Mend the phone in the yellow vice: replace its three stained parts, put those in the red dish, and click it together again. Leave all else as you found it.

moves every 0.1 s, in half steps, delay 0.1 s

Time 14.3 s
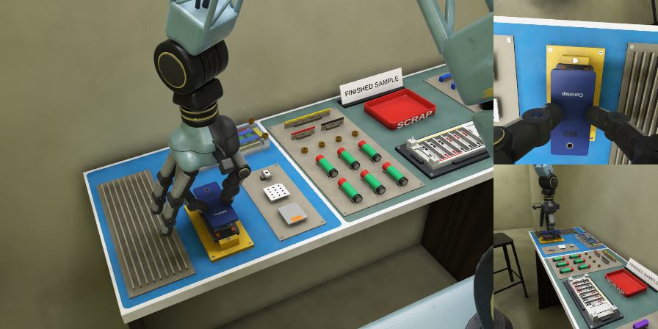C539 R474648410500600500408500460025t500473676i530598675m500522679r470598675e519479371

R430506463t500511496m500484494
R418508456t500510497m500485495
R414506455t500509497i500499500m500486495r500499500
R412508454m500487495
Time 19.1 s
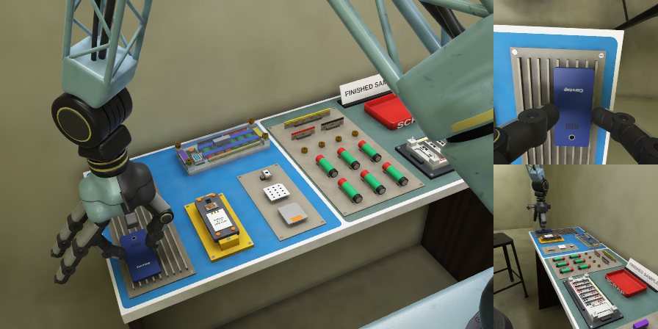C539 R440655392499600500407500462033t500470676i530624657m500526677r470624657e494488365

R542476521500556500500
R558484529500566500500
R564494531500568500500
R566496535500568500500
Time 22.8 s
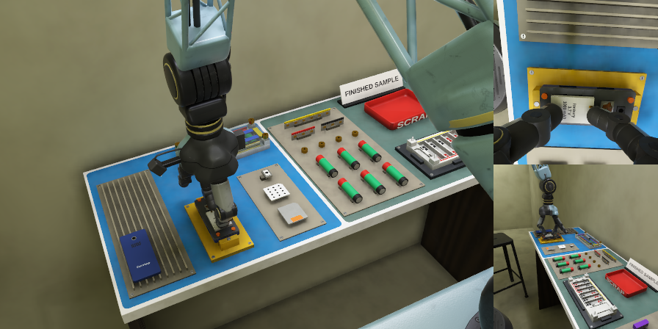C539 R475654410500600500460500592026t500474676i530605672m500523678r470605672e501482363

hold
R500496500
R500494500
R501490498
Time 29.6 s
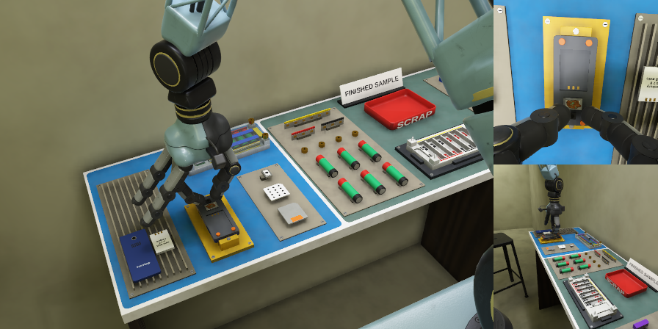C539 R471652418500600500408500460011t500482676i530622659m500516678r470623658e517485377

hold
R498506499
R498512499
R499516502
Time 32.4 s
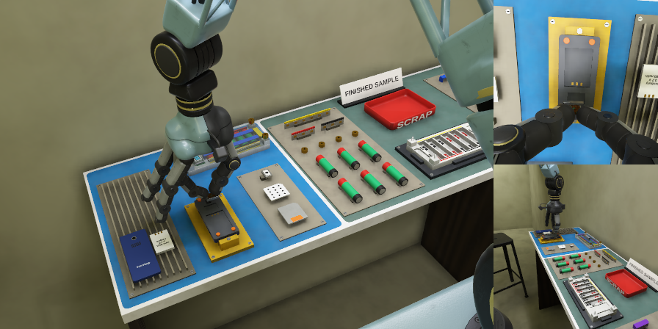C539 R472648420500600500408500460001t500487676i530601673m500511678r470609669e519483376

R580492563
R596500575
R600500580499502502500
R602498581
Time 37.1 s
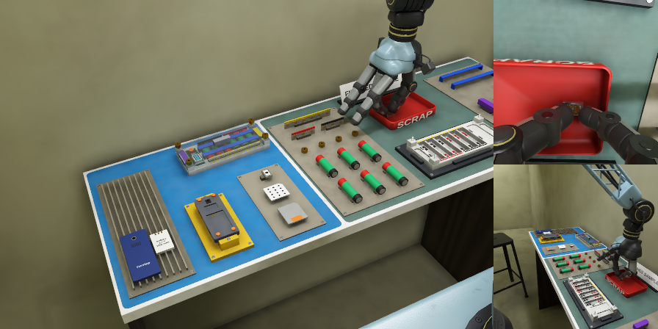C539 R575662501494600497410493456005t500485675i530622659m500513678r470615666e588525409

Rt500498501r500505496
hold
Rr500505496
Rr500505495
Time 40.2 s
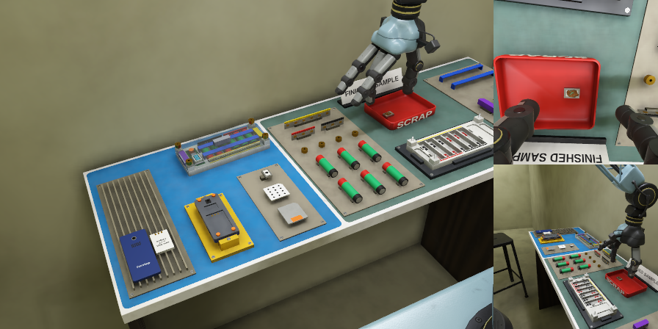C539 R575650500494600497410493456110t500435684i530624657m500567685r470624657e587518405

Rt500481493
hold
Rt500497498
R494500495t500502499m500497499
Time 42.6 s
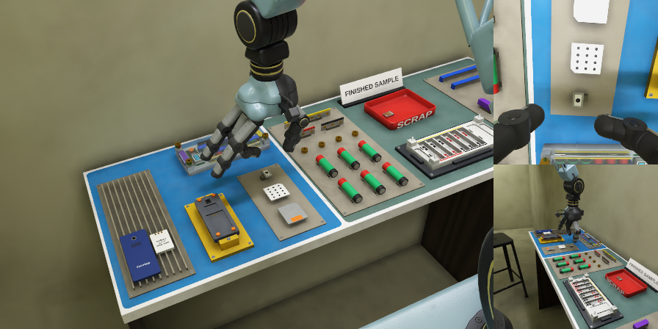C539 R499651445498600500409498459048t500456670i530624657m500527660r470624657e542489389

R411500436t500510490m500495500e427490470
R414502438498502499500t500508495m500495500e430494473
R419508442t500507499m500497500
R432514451t500506501m500497500
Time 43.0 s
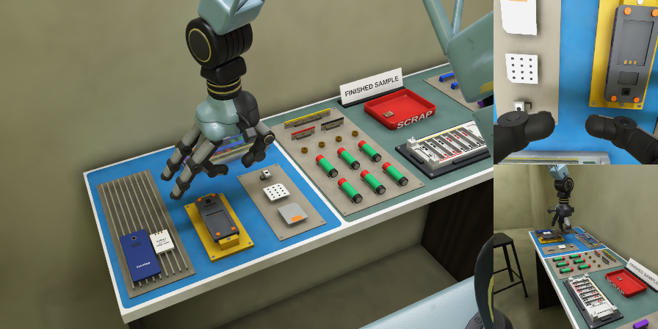C539 R480651432500600500409500459027t500468657i530624657m500519660r470624657e527486383

R457524468500500500500t500506501
R479528484t500506500
R494524495t500505500
R498514499500500500500t500505500
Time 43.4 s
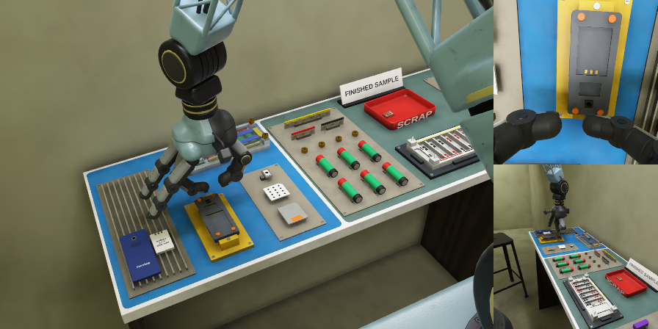C539 R472656426500600500409500460019t500475658i530624657m500517660r470624657e518489381

R500508500t500505500
R500506500t500501499i500500501m500498499
Rt500502498i500498503m500496498r500496504
Rt500502500i500500501m500501500r500501500
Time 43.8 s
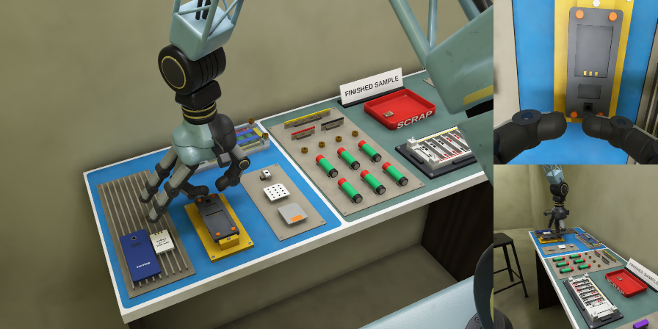C539 R472658426500600500409500460014t500479658i530625656m500516660r470624657e516490382

Rt500501500i500499501m500499500r500499501
Rt500502501i500501499m500502501r500501499
R502502501r500502498
R500506503t500501500
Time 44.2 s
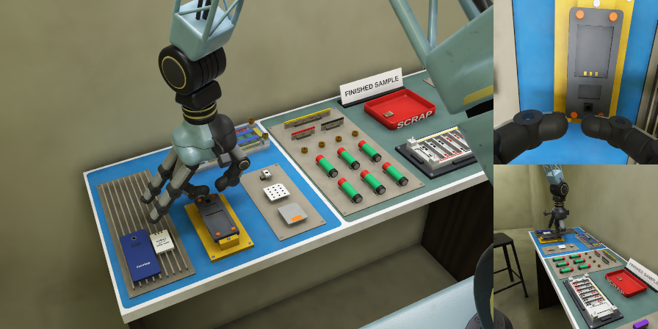C539 R472658426500600500409500460012t500480658i530624657m500516660r470622659e516490382

R500512503500502500500
R499512502
R500510500
hold
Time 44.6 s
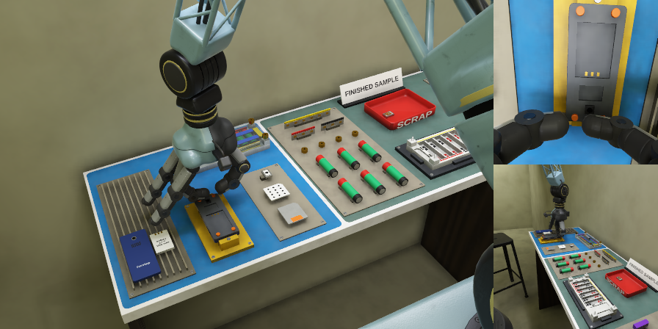C539 R472660426500600500408500460012t500481658i530623658m500516660r470622659e516492383

hold
Rt500501500m500499500r500502498
Rt500505500m500496500
Rm500495500
Rt500505500m500495500
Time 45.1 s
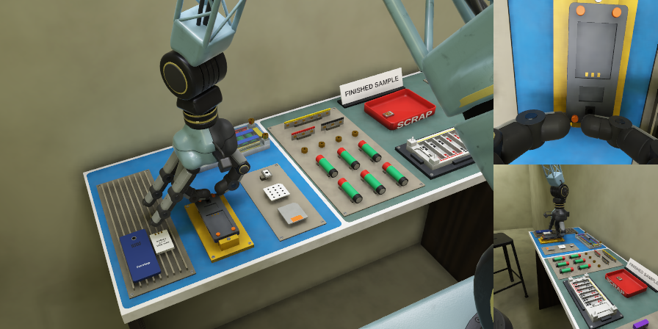C539 R472660426500600500408500460008t500483658i530623658m500514660r470622660e515492384

R500500500t500504500m500495500
Rt500504500m500495500
Rt500499500m500499500
Rt500502498i500500499m500495497r500502498
Rt500506495i500496503m500489492r500498502
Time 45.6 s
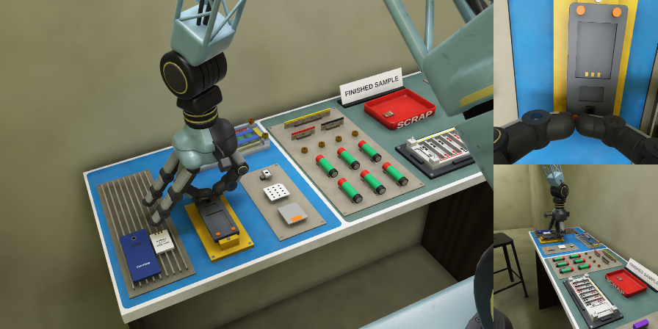C539 R472660426500600500408500460000t500487658i530623658m500510661r470622660e515492384

Rt500510493i500493506m500484489r500494505
Ri500493505r500492506
Rt500511494i500495504m500483490r500492506
Ri500495503r500493505
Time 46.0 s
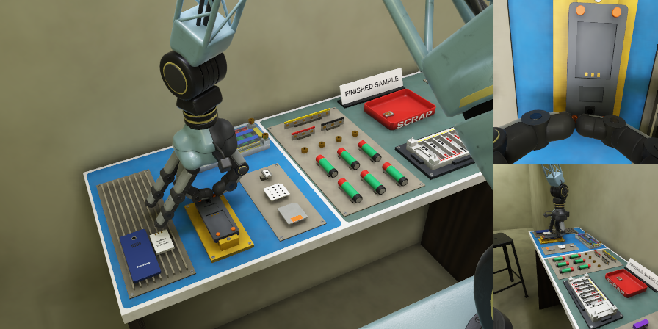C539 R472660426500600500408500460000t500487658i530614666m500510660r470616664e515492384

Ri500494504r500493505
R500498500i500495503m500483489r500494504
R500496500i500494504
R500492500
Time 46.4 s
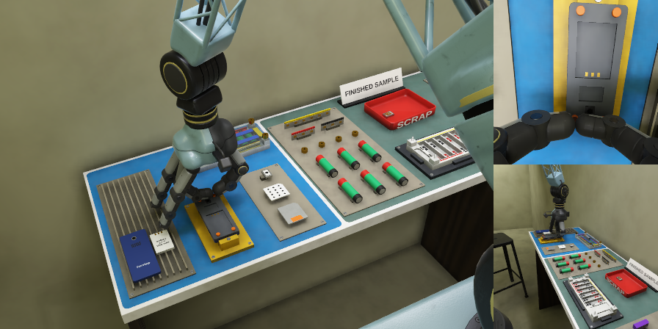C539 R472660426500600500408500460000t500487658i530608670m500510660r470607671e515492384

R500490500
R500488500
R500490500r500499501
R500492500
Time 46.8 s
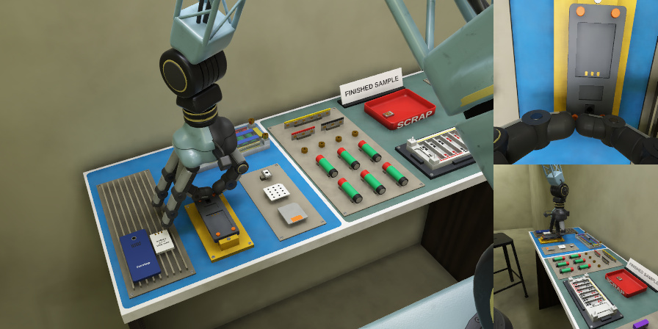C539 R472659426500600500408500460000t500487659i530603673m500510661r470605672e516491383

Ri500501499r500500499
Rr500502498
Ri500500499
Rt500510493i500498501m500484490
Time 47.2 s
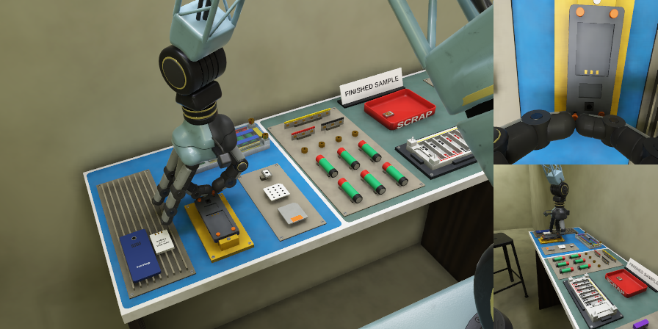C539 R472658426500600500408500460000t500487659i530603673m500510661r470602674e516491383

R500498500t500508494i500496502m500487491
Rt500507495i500495503m500488493
R500494500i500496502m500489493
R500492500t500506496m500490494
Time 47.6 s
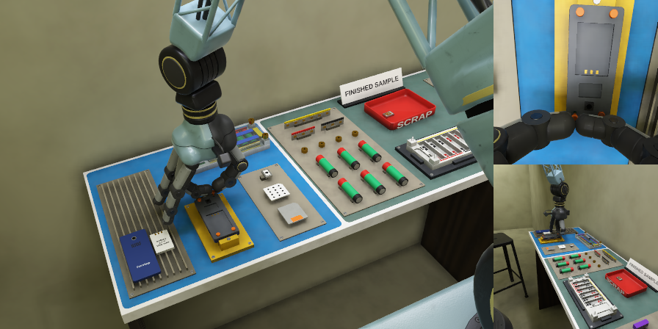C539 R472658426500600500408500460000t500487659i530600674m500510660r470601674e516491383

Rm500491494
R500496497i500499500
R493498490t500505496i500499500m500491495
R481498478i500498500m500492495
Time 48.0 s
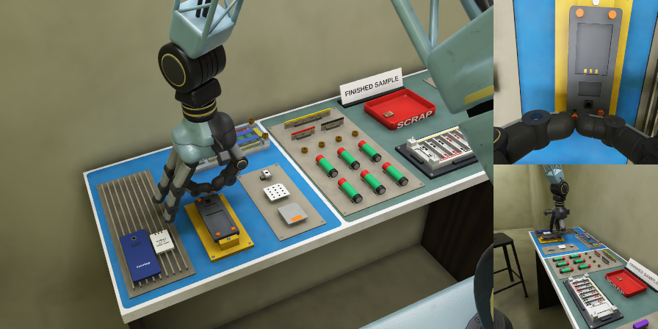C539 R472657426500600500408500460000t500487659i530597676m500510660r470601674e517490382

R466500459i500498501
R452500444
R440498427
R433498420
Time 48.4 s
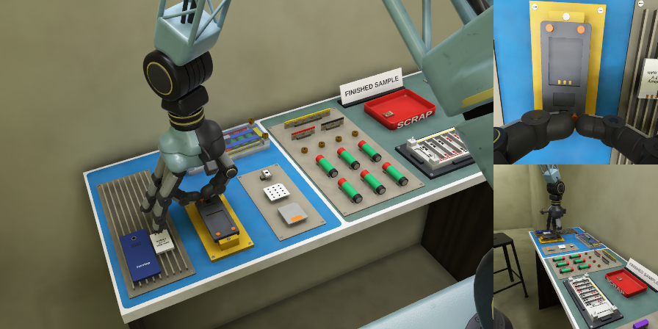C539 R464657417500600500408500460000t500487658i530595676m500509660r470601674e509488376

R429500414
R431504418
R446512435
R464518455
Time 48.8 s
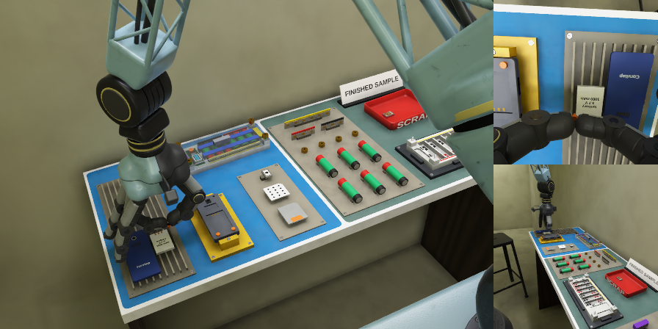C539 R451657402500600500408500460000t500487658i530595677m500509660r470601674e500487369

R482522477
R492520491
R498514499
R500508500
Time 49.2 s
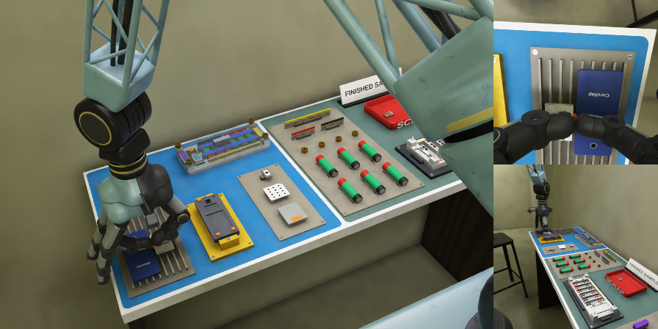C539 R446661395501600500408501460000t500487658i530595677m500509660r470601674e494490367

hold
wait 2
R502500501
R503502500500498500500
R503504500
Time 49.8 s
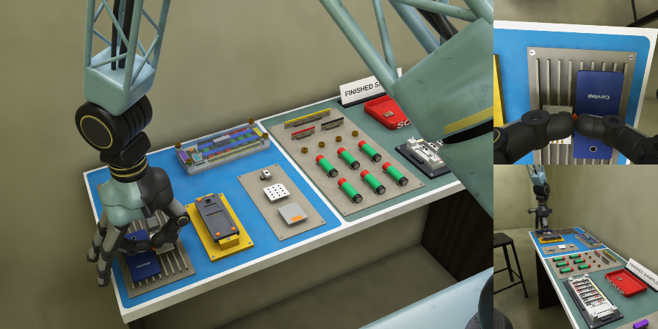C539 R446662395500600500408500460000t500487658i530595677m500509660r470601674e494491368

R500504500
R500506500
R500506500
R502506501
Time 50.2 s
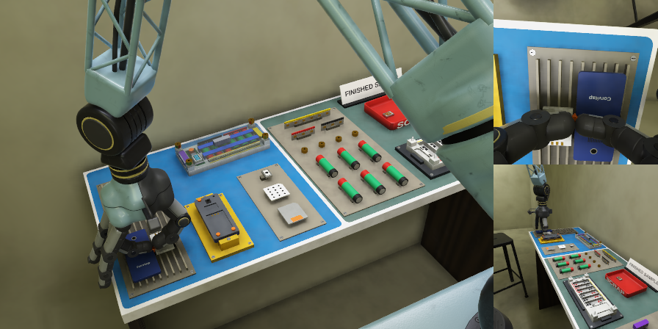C539 R446663395500600500409500460000t500487658i530595677m500509660r470601674e493491368

R500506500
R500506500
hold
hold
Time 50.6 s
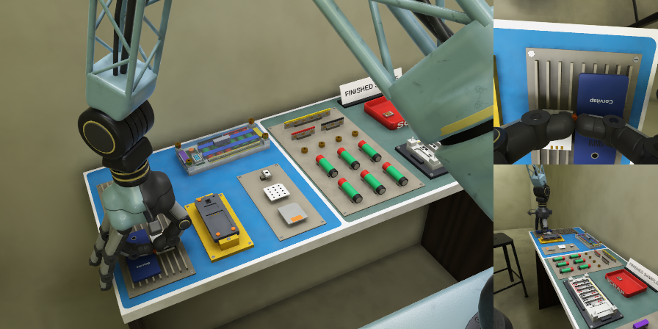C539 R446664395500600500409500460000t500487658i530595677m500509660r470601674e493492369

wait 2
Rt500503498m500496498r500503498
Rt500500501m500499500r500501500
Rt500499500m500501500
hold
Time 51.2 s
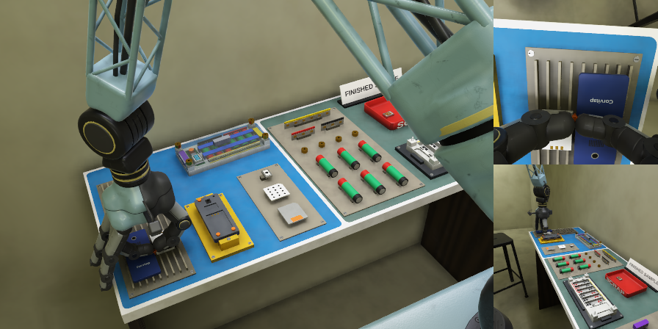C539 R446664395500600500409500460000t500486659i530595677m500509660r470601675e493492369

Rt500498500m500502500
Rt500496500i500514493m500505500r500510493
Rt500495500i500519490m500506500r500512492
Rt500496499i500516490r500512492
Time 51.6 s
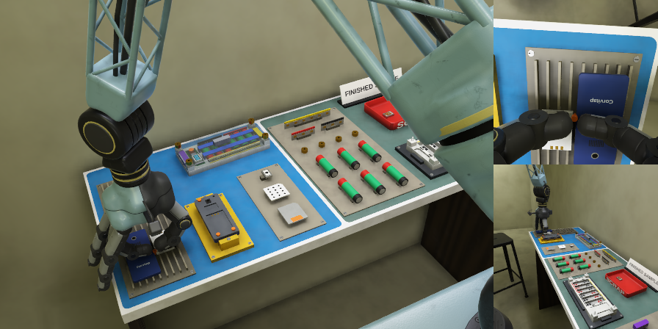C539 R446664395500600500409500460008t500483659i530607671m500514660r470609669e493492369

Rt500498499i500512492r500512491
Ri500510492r500509493
Ri500510492
Ri500507494r500505496
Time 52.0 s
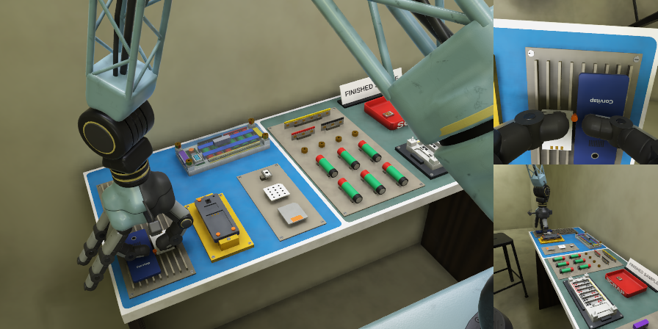C539 R446664395500600500409500460012t500481658i530619662m500516660r470620661e493492369

Rr500504496
hold
Ri500501499r500503497
R500496500r500505496
R500488500
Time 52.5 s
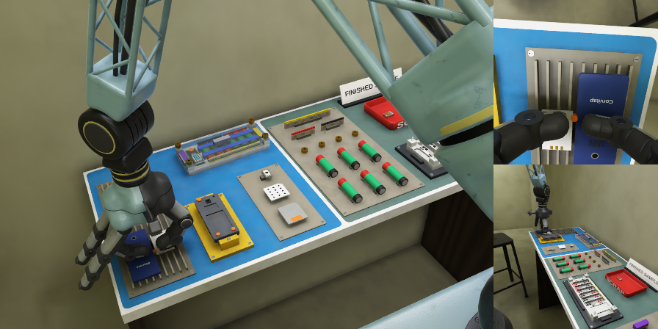C539 R446664395500600500409500460012t500481658i530624657m500516660r470621660e493492369

R505474506r500503497
R512460514500496500500
R525462536500490500500
R544476565500486500500
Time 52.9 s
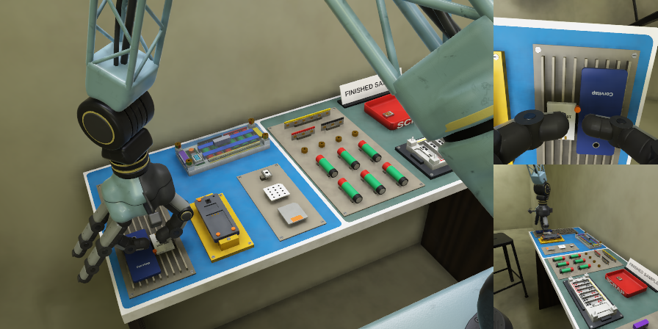C539 R447660397500600500409500459012t500481658i530625657m500516660r470625657e496489368

R560492587500486500500
R563498592500486500500
R556500582500484500500
R543500562500484500500
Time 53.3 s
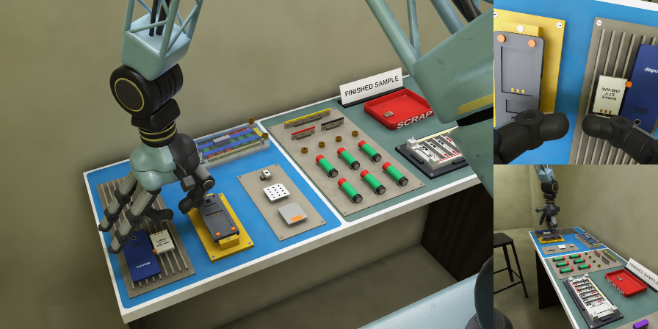C539 R458656413500600501414500450012t500481658i530625657m500516660r470625657e508489376

R529502542500484500500
R518502526501484498500
R508504513501488498500
R504504505
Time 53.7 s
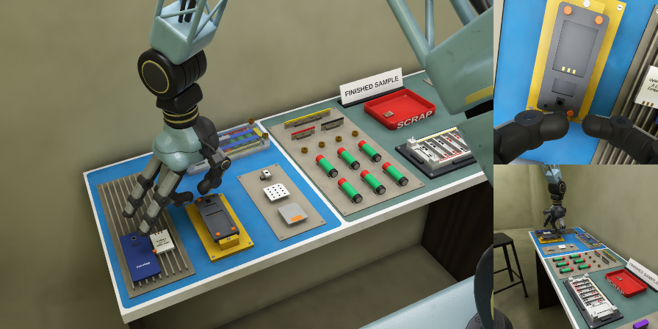C539 R465657422500600500421500439012t500481658i530625657m500516660r470625657e515491383

R502504501
hold
hold
hold
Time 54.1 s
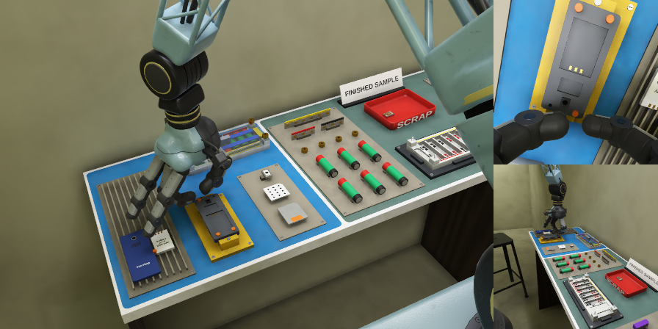C539 R465658423501600501422501438012t500481658i530625657m500516660r470625657e515492383

R500504500
R500512500
R498514499
R498512499499500502500
